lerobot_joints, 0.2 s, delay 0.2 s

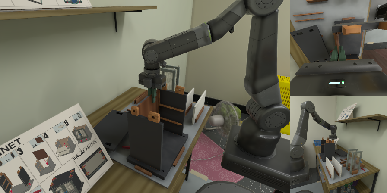R joints -27 27 84 0 70 -62, 505 157 230, -1 0 -100, -100 1 1, 3. Torso joints 439. Base. Camera 179 752 614, 46 -75 -48, -86 -51 -2
{"j1.pos": -27.3, "j2.pos": 26.6, "j3.pos": 83.8, "j4.pos": 0.0, "j5.pos": 69.9, "j6.pos": -62.3, "grip.pos": 3, "t1.pos": 439.3, "forward.pos": 0.0, "left.pos": 0.0, "turn_left.pos": 0.0}

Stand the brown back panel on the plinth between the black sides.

{"j1.pos": -27.4, "j2.pos": 26.7, "j3.pos": 83.9, "j4.pos": 0.0, "j5.pos": 69.9, "j6.pos": -62.2, "grip.pos": 20, "t1.pos": 439.3, "forward.pos": 0.1, "left.pos": 0.1, "turn_left.pos": 0.0}
